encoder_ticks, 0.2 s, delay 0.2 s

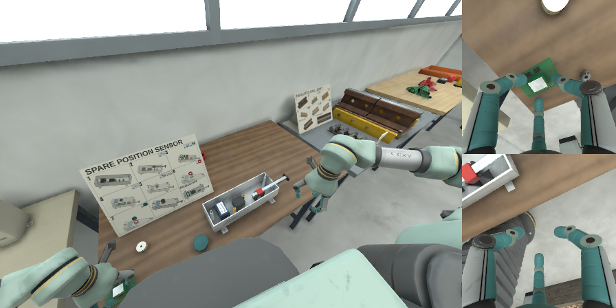R joints 106 90 -121 136 -130 96 -28, 282 -404 158, 0 0 -100, -70 -72 0, 57, tips 0 -36 147, 32 18 147, -32 18 147. L joints 67 65 -108 136 -151 85 -26, 278 287 36, 0 0 -100, 18 -98 0, 47, tips 0 32 146, 27 -15 146, -27 -16 146. Torso joints 481. Base. Head -20 43. Camera 102 -29 671, 68 -25 -69, -34 -94 0
3259,3071,675,3593,574,3137,1730,57,0,-36,147,32,18,147,-32,18,147,2810,2790,818,3596,331,3016,1758,47,0,32,146,27,-15,146,-27,-16,146,481,0,0,2048,1820,2543

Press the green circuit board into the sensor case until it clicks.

3259,3071,675,3594,574,3137,1730,57,0,-36,147,32,18,147,-31,18,147,2783,2778,815,3575,312,2995,1771,47,0,31,146,27,-15,147,-27,-16,147,481,0,0,2048,1820,2543
